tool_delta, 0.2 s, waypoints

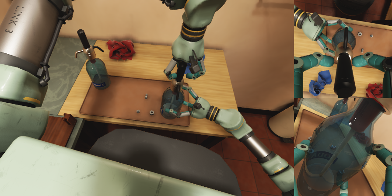R 131 545 348, -80 20 56, 57 -3 82, 106, tips 0 -72 145, 49 28 148, -47 29 147. L 117 369 337, 0 100 0, -86 0 -52, 37, tips 0 27 132, 23 -13 133, -23 -14 133. Base. Head 14 57. Camera 1469, 0 84 54, 100 0 0

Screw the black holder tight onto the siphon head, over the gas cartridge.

R499500500500501501485t501543498i480473494m509474497 L500500500501499479501t500501500i500500500m500500500 B500500500
